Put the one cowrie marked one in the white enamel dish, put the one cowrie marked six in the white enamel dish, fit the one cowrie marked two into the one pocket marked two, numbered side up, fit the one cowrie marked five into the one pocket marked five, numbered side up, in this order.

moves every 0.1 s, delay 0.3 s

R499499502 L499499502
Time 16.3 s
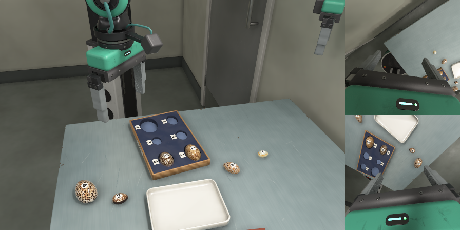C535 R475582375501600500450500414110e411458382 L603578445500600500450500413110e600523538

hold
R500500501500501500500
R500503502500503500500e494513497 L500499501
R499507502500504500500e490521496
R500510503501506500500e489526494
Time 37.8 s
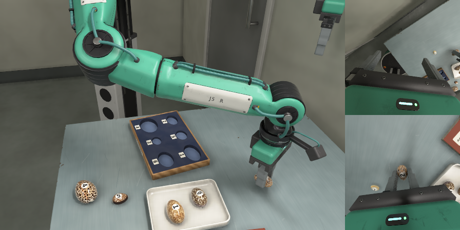C535 R554632372500600500432500427027e463559389 L603578444500600500450500413110e600523538

R465496542501508500500
R465499543501508501500
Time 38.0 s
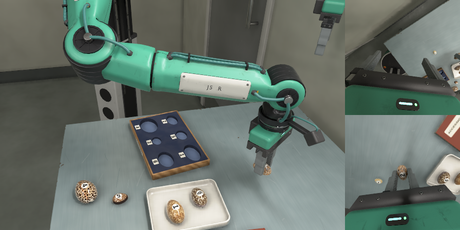C535 R551624375500600500428500430027e458557386 L603578444500600500450500413110e600523538

R464500544501508501500
R464500543500508500500
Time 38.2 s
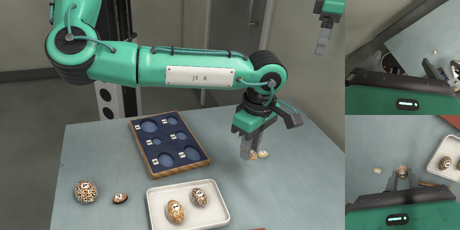C535 R544621384501600499424500435027e450558386 L603578444500600500450500413110e600523538

R464500542500508500500
R464500543501508501500e476500504
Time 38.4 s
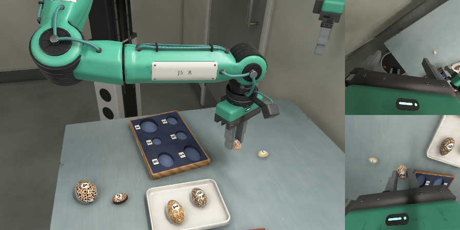C535 R536621393500600500420500440027e443558386 L603578445500600500450500413110e600523538

R464499543501508501500
R465500541500508500500
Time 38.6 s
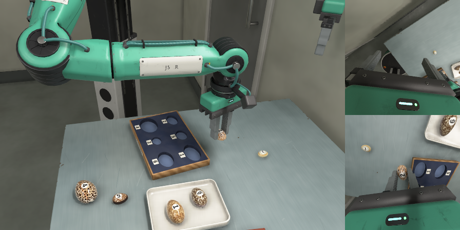C535 R529621402501600499417500445027e436559387 L603578444500600500450500413110e600523538

R466502541500508500500
R468506539500507500500
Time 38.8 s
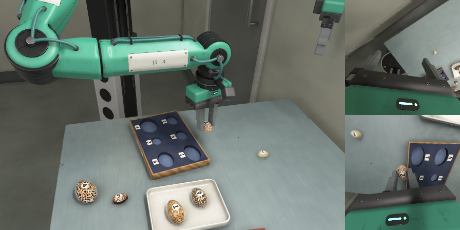C535 R521622411500600500413500450027e430559388 L603578444500600500450500413110e600523538

R471511535500506500500
R479515526500505501500
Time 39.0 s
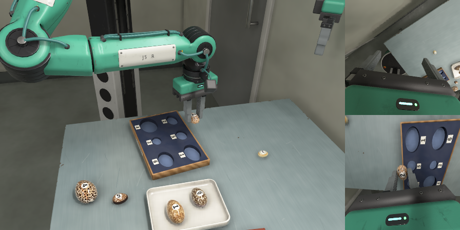C535 R513622420500600500410500456027e425559390 L603578444500600500450500413110e600523538

R487517516501504501500
R494511508
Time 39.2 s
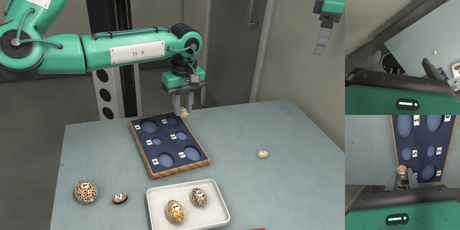C535 R506623429500600500408500461027e420560392 L603578445500600500450500413110e600523538

R499503503500501500500
hold
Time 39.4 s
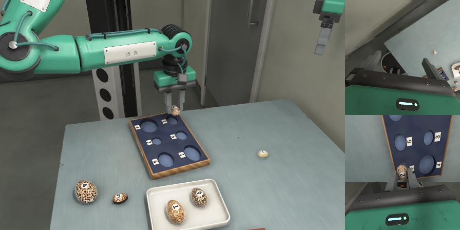C535 R501626435500600500407500464027e417562395 L603578445500600500450500413110e600523538

hold
R500504500
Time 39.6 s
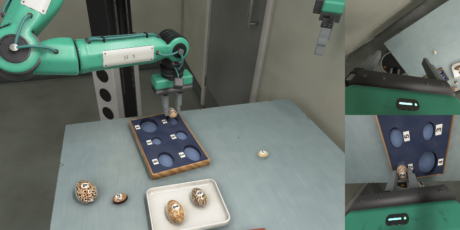C535 R499629436500600501406500466027e416562396 L603578445500600500450500413110e600523537

R500509500
R500510501
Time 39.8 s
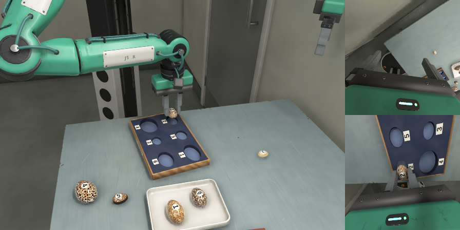C535 R500630436500600500406500467027e416563397 L603578444500600500450500413110e600523537

R500508501
R500506501
